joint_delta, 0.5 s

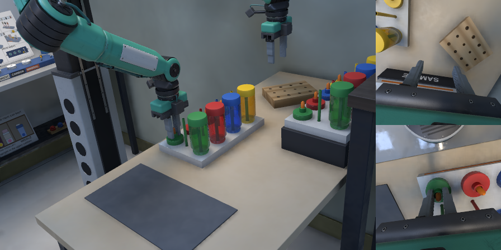R joints 56 22 -116 92 -130 58 -85, 404 -74 54, 1 0 -100, 8 100 0, 18. L joints 30 40 -45 92 48 -90 30, 560 298 196, 0 1 -100, 8 100 1, 60. Torso joints 926. Base. Camera 1153 -837 626, -60 66 -46, 78 62 -11

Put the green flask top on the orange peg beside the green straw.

R499499500499500499500515 B500500500
